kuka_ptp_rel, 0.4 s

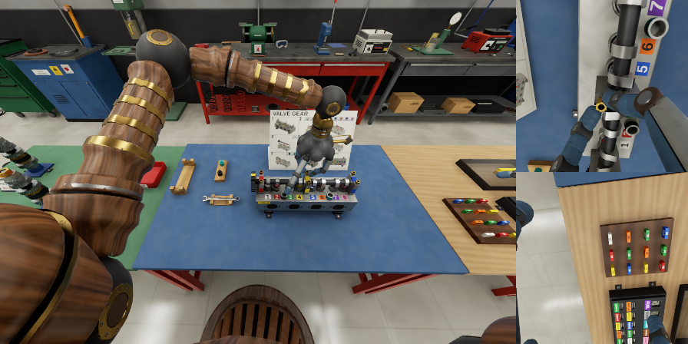R joints 93 107 -95 83 107 -87 31, 500 -796 257, 0 0 -100, 74 -67 0, 195, tips 0 -110 179, 145 0 158, 0 110 179, -146 0 158. L joints 12 110 -104 100 108 -74 142, 597 -103 181, 0 0 -100, -51 -86 0, 10, tips 0 14 179, 146 0 158, 0 -15 180, -146 0 157. Torso joints 267. Base. Head 10 48. Camera 113 9 689, 65 12 -75, 18 -98 0

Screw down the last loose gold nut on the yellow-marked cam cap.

L: PTP_REL {A1 0.44, A2 -2.14, A3 2.25, A4 0.06, A5 -2.19, A6 -2.47, A7 -33.38}
L: GRIP(0.0)
L: SET_thumb({thumb_x 0.0, thumb_y -4.8, thumb_z -4.1})
L: SET_index({index_x -8.4, index_y 0.0, index_z 6.5})
L: SET_middle({middle_x -0.4, middle_y 9.0, middle_z -6.8})
L: SET_ring({ring_x 9.0, ring_y 0.0, ring_z 7.0})
